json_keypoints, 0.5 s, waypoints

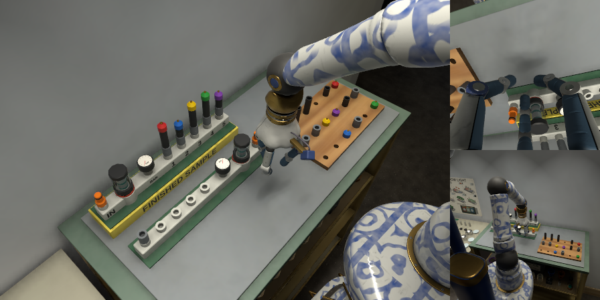R 442 100 100, 1 1 -100, 62 79 1, 33, tips 0 -25 147, 21 12 147, -21 12 147. Base. Camera 123 523 770, 48 -42 -77, -66 -75 -1
{"arm": {"points": [440.6, 99.6, 219.7, 425.3, 79.5, 99.4, 458.1, 121.4, 100.1], "thumb": [0.0, -24.8, 147.0], "index": [21.1, 12.2, 146.7], "middle": [-21.3, 12.2, 146.6]}, "base": [0.0, 0.0, 0.000]}

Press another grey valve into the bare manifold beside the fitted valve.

{"arm": {"points": [459.3, -36.7, 200.8, 442.0, -55.6, 80.6, 478.6, -17.7, 81.0], "index": [21.3, 12.2, 146.7], "middle": [-21.0, 12.6, 146.7]}}
